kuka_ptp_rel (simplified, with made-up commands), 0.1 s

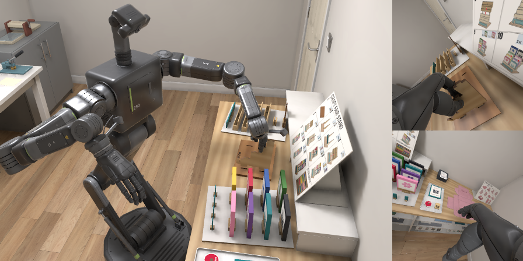R joints -15 85 43 118 83 -83 24, 376 -430 361, 0 0 -100, 100 1 0, 96, tips 15 -12 123, 21 106 124, 4 106 125, -13 107 122, -28 104 102. L joints 87 21 -105 67 76 -109 153, 523 241 142, -1 4 -100, 31 -95 -4, 1, tips 15 -38 124, 24 -54 126, 6 -54 125, -10 -43 56, -22 -42 51. Torso joints 375. Base. Camera 998 -974 1128, -46 68 -57, 83 55 -1

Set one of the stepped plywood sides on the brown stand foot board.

L: PTP_REL {A1 0.02, A2 0.38, A3 0.02, A4 0.49, A5 -0.04, A6 -0.01, A7 0.13}
L: GRIP(0.0)
